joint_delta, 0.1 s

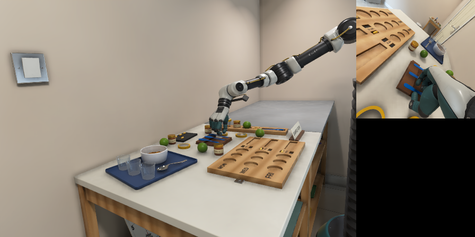R joints 8 59 62 77 -49 -31, 406 -653 24, 0 0 -100, 100 -2 0, 8, tips 17 31 106, 18 64 107, 7 43 74, -10 40 66, -22 39 60. Torso joints 392. Base. Camera 1351 -178 316, -78 -60 -18, -60 80 -7

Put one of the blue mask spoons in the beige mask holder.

R516495480508490470500t500499500i500500500m500500500r500500500l500500500 B500500500
